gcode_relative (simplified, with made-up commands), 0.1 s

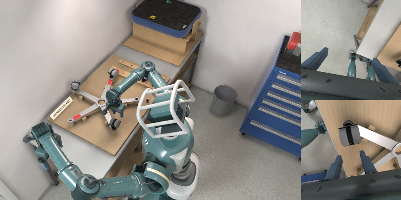R 383 -195 185, -4 -16 -99, 98 -18 -1, 44. L 508 261 368, 0 0 -100, 0 -100 0, 110. Base. Camera -54 697 1476, 17 -63 -76, -95 -31 5

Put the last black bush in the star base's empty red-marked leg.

T1 G91 G1 X-7.8 Y-19.8 Z0.2 A1.8 B-0.3 C0.0 S44.4
